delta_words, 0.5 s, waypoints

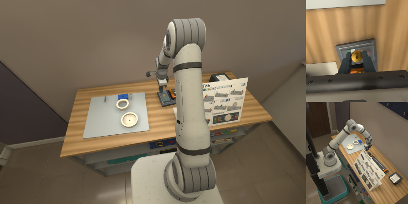R 55 653 629, 0 100 0, -16 0 99, 25. Base. Head -9 52. Camera 763, 0 78 62, 100 0 0

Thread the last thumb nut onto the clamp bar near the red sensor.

R right 138 down 1 away 34 ccw 19 close 11 B501500499 E499500
